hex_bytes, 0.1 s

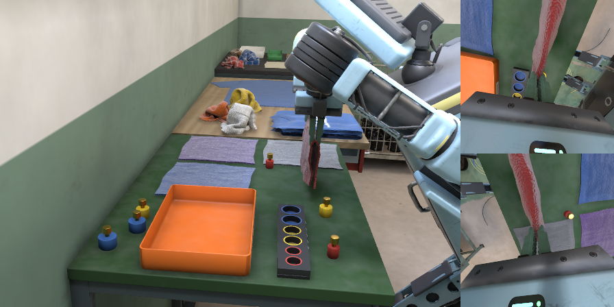R 244 351 1324, -2 100 -7, -99 -1 11, 6. L 221 352 1104, 1 100 6, 99 0 -10, 4. Base. Camera 530, 1 33 94, 100 -2 0

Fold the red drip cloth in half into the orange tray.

800800800800800800EF9800800800800800800FFF800800800
